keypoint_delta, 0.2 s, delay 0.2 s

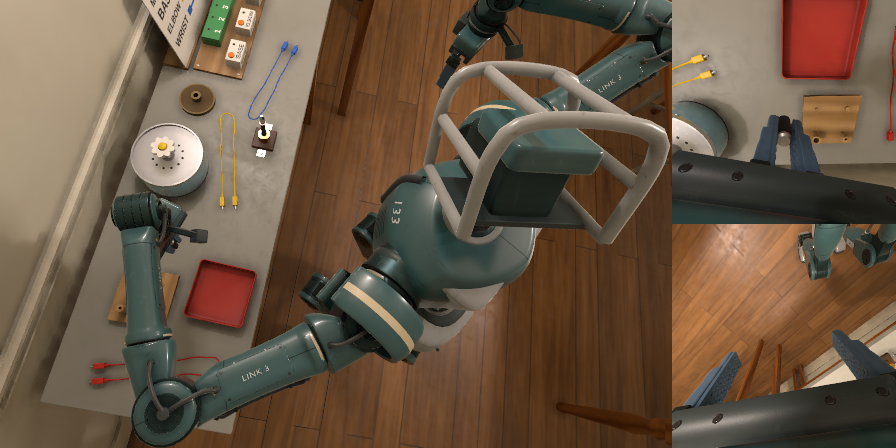R 357 727 594, 0 100 0, -65 0 -76, 110. L -243 858 203, -1 100 0, -41 0 -91, 15. Base. Camera 1026, 11 95 29, 99 -12 0

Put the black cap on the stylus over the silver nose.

R500500500 L544500590506501513494500487 B500500500
